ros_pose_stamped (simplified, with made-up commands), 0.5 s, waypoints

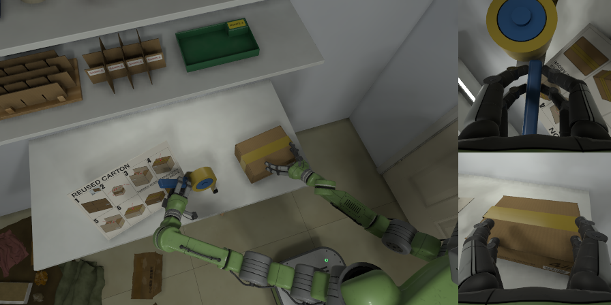R 624 102 130, 86 32 -39, 35 -94 0, 126, tips 19 -74 146, 18 74 146, -18 74 147, -18 -74 147. L 609 549 220, 83 -35 -44, -16 60 -78, 15, tips 19 16 146, 18 -15 146, -18 -17 146, -18 15 146. Base. Camera 197 504 1335, 39 -15 -91, -33 -94 1
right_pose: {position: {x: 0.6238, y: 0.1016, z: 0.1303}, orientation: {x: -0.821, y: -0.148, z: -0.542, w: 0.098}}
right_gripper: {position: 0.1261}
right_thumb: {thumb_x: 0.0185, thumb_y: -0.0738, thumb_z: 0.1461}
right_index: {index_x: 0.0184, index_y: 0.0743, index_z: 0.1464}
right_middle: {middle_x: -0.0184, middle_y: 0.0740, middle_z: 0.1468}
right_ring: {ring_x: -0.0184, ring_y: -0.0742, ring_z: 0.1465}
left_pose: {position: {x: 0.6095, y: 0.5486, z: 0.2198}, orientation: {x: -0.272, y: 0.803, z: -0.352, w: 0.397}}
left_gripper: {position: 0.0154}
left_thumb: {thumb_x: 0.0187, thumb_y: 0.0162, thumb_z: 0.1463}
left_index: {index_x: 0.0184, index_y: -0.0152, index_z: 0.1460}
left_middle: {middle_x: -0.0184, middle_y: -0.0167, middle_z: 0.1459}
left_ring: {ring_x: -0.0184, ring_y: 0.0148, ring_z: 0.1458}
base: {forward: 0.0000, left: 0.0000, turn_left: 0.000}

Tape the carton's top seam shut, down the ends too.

right_pose: {position: {x: 0.6226, y: 0.1012, z: 0.1204}, orientation: {x: -0.825, y: -0.150, z: -0.536, w: 0.098}}
right_thumb: {thumb_x: 0.0189, thumb_y: -0.0742, thumb_z: 0.1460}
right_middle: {middle_x: -0.0184, middle_y: 0.0672, middle_z: 0.1492}
right_ring: {ring_x: -0.0184, ring_y: -0.0769, ring_z: 0.1454}
left_pose: {position: {x: 0.5544, y: 0.5612, z: 0.2620}, orientation: {x: -0.196, y: 0.947, z: -0.083, w: 0.238}}
left_gripper: {position: 0.0006}
left_thumb: {thumb_x: 0.0187, thumb_y: -0.0083, thumb_z: 0.1346}
left_index: {index_x: 0.0169, index_y: 0.0195, index_z: 0.1244}
left_middle: {middle_x: -0.0194, middle_y: 0.0203, middle_z: 0.1229}
left_ring: {ring_x: -0.0204, ring_y: -0.0150, ring_z: 0.1307}
